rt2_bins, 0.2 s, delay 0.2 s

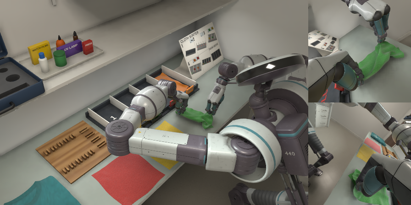R 448 -175 68, 0 2 -100, -3 100 2, 0, tips 20 45 152, 26 58 153, 6 59 153. L 609 -80 36, -1 0 -100, -3 100 0, 0, tips 22 -51 153, 31 -67 155, 6 -62 153. Base. Camera -143 965 1131, 53 -57 -63, -72 -69 2

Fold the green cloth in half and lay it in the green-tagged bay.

0 128 128 128 128 128 128 255 128 128 128 128 128 128 128 128 128 128 128 128 128 128 128 255 128 128 128 128 128 128 128 128 128 128 128 128
